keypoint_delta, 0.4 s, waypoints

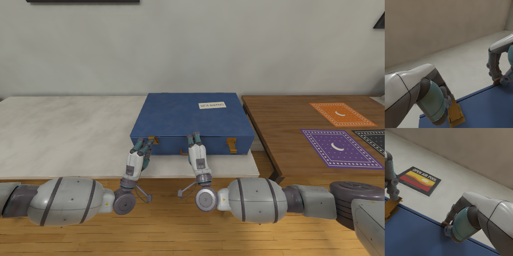R -5 489 443, -18 22 96, 1 -97 22, 3, tips 21 48 152, 30 71 154, 5 72 154. L -192 489 427, 29 3 96, 0 100 -3, 0, tips 30 -55 100, 26 -60 154, 8 -54 93. Base. Head 0 43. Camera 641, 0 68 73, 100 0 0

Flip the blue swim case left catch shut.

R498503501500498501500507499t506526489i500486495m501490495 L499499506t500500500i500501500m500500500 B500500500
